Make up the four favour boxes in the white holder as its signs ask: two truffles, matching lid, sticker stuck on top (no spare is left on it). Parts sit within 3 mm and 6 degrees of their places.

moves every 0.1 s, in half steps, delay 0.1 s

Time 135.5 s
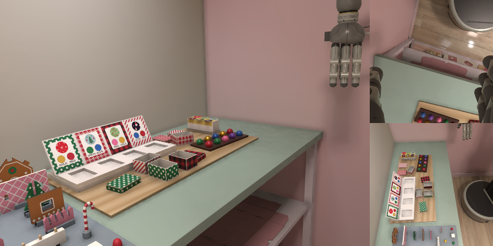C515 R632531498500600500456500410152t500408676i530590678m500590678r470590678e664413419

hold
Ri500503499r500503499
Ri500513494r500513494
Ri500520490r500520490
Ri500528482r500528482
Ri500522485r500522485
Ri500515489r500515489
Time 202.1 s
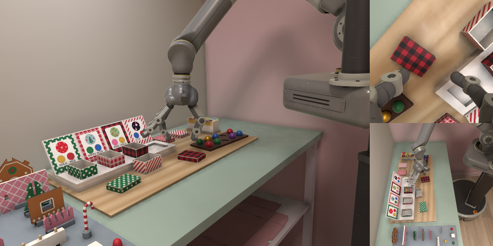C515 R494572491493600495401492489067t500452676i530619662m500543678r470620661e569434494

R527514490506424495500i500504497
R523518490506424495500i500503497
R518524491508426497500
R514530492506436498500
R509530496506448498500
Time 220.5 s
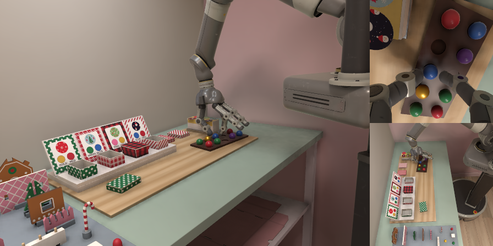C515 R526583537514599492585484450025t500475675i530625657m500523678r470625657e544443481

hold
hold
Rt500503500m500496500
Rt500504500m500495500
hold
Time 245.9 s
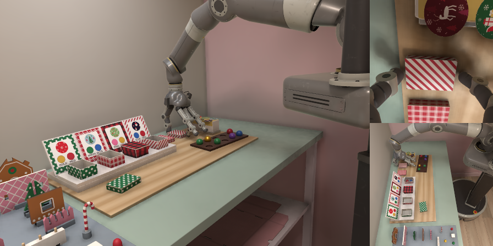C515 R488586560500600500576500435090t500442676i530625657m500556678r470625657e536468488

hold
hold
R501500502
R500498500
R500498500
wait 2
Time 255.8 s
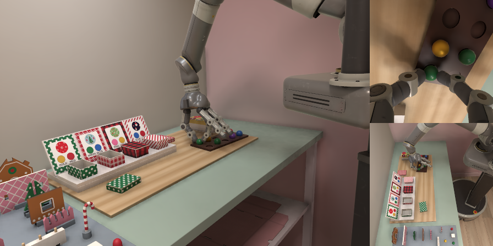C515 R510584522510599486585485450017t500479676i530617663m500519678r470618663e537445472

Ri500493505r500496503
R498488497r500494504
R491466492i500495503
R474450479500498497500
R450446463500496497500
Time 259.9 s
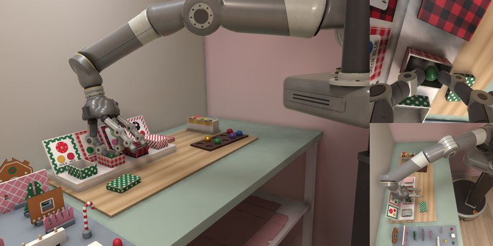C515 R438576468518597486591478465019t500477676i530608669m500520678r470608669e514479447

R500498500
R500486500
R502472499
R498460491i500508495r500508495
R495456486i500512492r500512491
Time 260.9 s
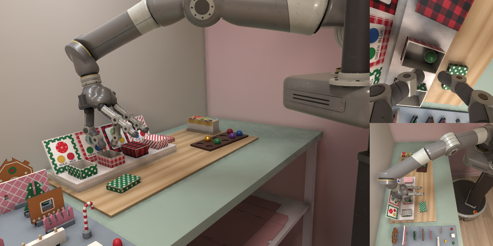C515 R437567466518597486591478465020t500477676i530623658m500521678r470623658e515474445

R521500514500498500500i500501499r500501499
R542500529500498503500m500502500
R564500542502498506500
R578500551502496506500
R586502555502496506500i500502498
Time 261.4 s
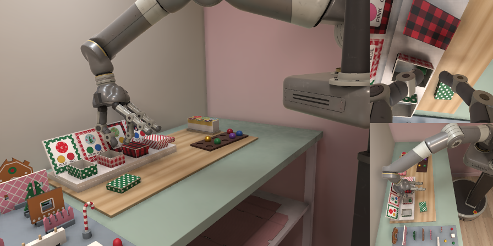C515 R448567473515598487592481467024t500475676i530623659m500523678r470625657e519462445

R589502558502496506500
R591502561504496505500
R593502560504496505500e542444529
R592502559502496506500
R590502560502496506500i500503497
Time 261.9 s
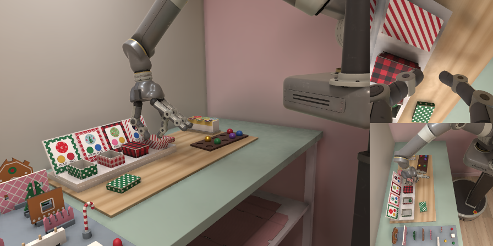C515 R470568488510599490594487470025t500475676i530623659m500523678r470625657e530443450

R590502560501496504500
R589502558501496504500
R588502561502498506500
R590502560502496506500
R589502558502496506500
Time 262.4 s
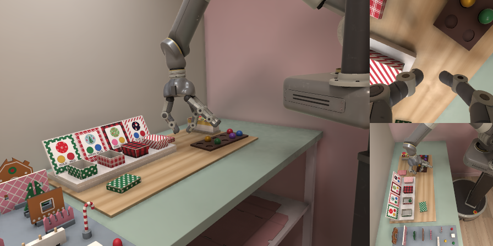C515 R497569507503600491596495473025t500475676i530622659m500523678r470625657e541432459

R590502560502496506500
R590502560502496506500
R590504560502496506500
R590504560502498506500
R590502560502498506500
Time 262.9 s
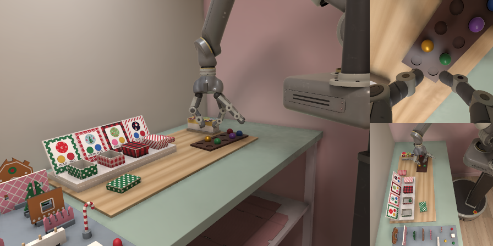C515 R522570523497600493597502477025t500475676i530622659m500523678r470625657e554426471

R590502560502496506500
R590504560502496506500
R587506559502496506500
R585510556502496506500e557504550
R560524540501498504500
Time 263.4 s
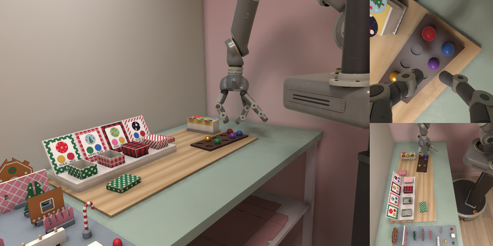C515 R547571540491599495598508481025t500475676i530622659m500523678r470625657e568425483

R533538520500500503500
R510530507
R501510502
hold
hold
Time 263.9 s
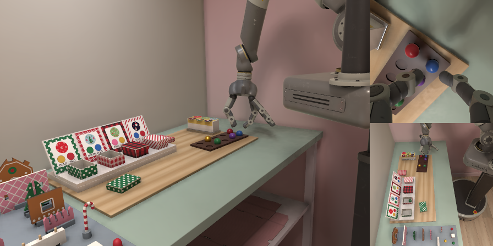C515 R553577544489599494598510482025t500475676i530622659m500523678r470625657e574428492

R500516500
R502532499501500502500
R500534497
R500524497
R502512499
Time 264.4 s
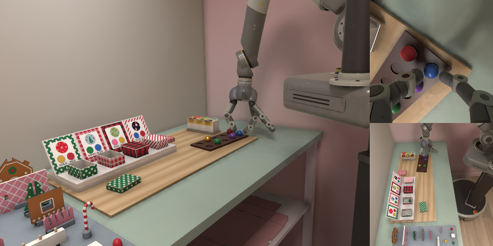C515 R553583544488599495598511482025t500475676i530622659m500523678r470625657e574431494

hold
hold
hold
Rt500506500i500502498m500495500
hold
Rm500495500
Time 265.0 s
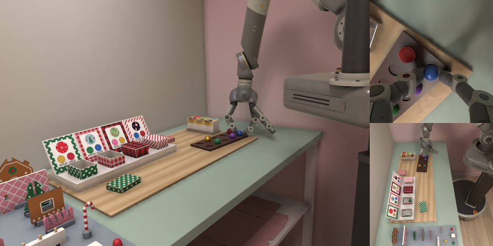C515 R553584544488599495598511482021t500477676i530622660m500521678r470625657e574432495

Rt500502499m500498499
Rt500503498i500501499m500494497r500496504
Ri500498502r500493506
Rt500504499i500497503m500493498r500493506
Ri500497503r500494505
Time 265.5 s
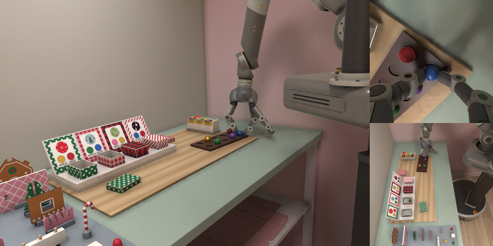C515 R553584544488599495598511482018t500478676i530620662m500520678r470620661e574432495

Ri500497502r500494504
Ri500498502
Ri500498502r500496502
R497488500i500496503r500495503
R495466496i500498501r500495503
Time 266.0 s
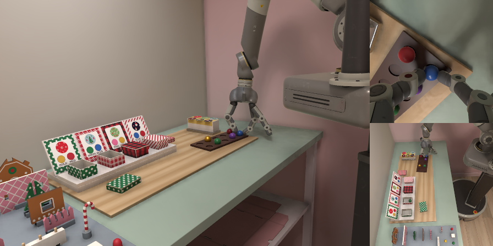C515 R553584544488599495598511482017t500479676i530616665m500519678r470612666e574432495

R484444489
R463430478501502502500
R441434464
R427450453500504503500
R417470450
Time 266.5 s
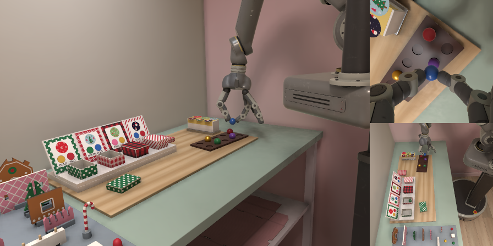C515 R543568537487599496597512480017t500479676i530609670m500519678r470608669e573423484

R412484446500504503500
R411492445
R411498445500502503500
R411500445500504503500
R411500445500504503500
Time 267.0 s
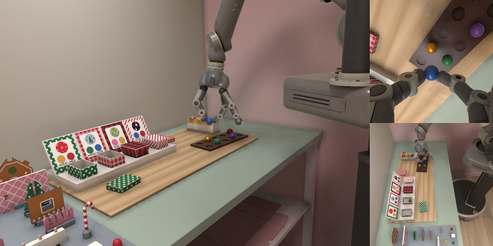C515 R519565522485599497596514477017t500479676i530608670m500519678r470608669e564420472

R411500445502504503500
R411500445502504503500e467508470
R411500445e467510470
R412500446500502503500
R412500443501504504500
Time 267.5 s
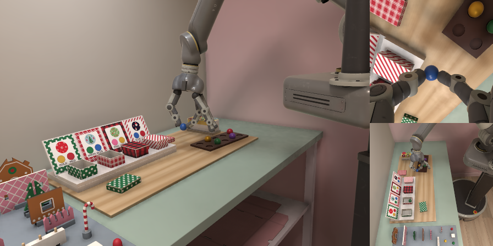C515 R494565507483598498595516474017t500479676i530608670m500519678r470608669e553423463

R412500443501504504500
R412500446501504504500
R410500447
R411500445501504504500
R412498443
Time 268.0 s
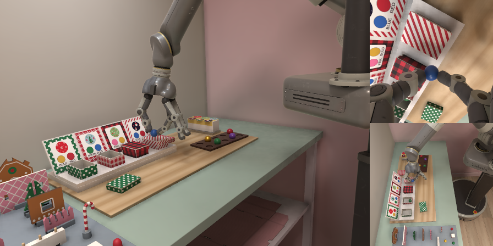C515 R469565491480598499594519471017t500479676i530608670m500519678r470608669e542428452

R411498445502504503500
R411500445502504503500
R414506445501504504500
R416512448
R434526459501502504500
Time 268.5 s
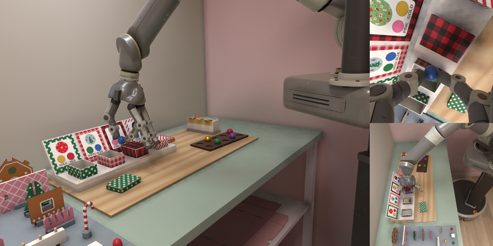C515 R444566476478597501592521467017t500479676i530608670m500519678r470608669e531438440

R462540476
R487536492
R500518500
hold
hold
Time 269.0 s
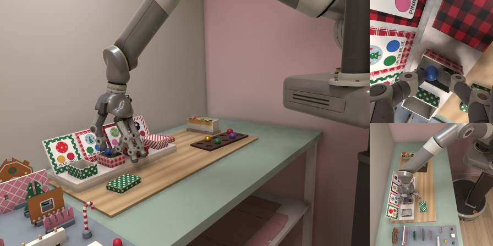C515 R437573471476597501591523466017t500479676i530608670m500519678r470608669e525447437

R501500502500502500500
hold
hold
R502502499501500502500
R503506500
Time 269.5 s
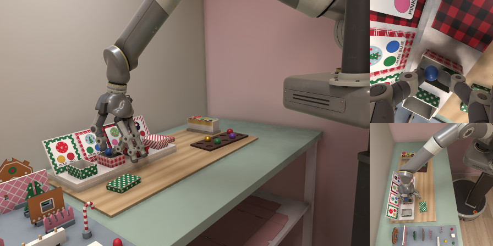C515 R437573472476597502591523466017t500479676i530608670m500519678r470608669e525447437

R502506499
R500504500
R500502500
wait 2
Rt500502499i500504498m500497499
Rt500499500i500501500m500499500
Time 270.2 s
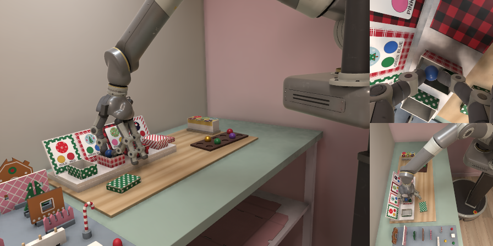C515 R437574471476597502591524466017t500479676i530608670m500519678r470608669e525447437

Rt500498500m500502500
hold
hold
Rt500499500i500503498r500503498
R500492500i500508494r500510494
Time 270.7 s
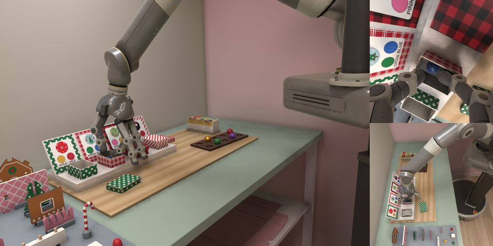C515 R437574471476597502591523466021t500477676i530608670m500521678r470608669e525447437

R500480500i500507495r500511492
R499466496i500506496r500511492
R496456488i500505496r500506495
R495462486i500505496r500506494
R497482492i500505496r500504496
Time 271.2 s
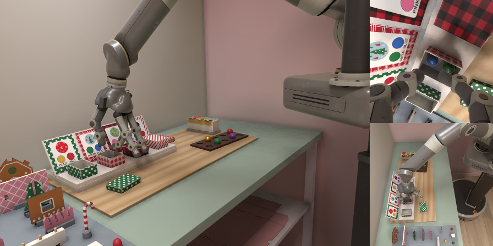C515 R437568470476597502591524466022t500476676i530614666m500521678r470620661e527443435

R500496500500502500500i500505496r500503497
Ri500505496r500503497
Ri500505496r500503497
R500494500504490499500t500492500i500505496m500508500r500503497
R498484501510476497500t500484500i500505495m500516500r500503497
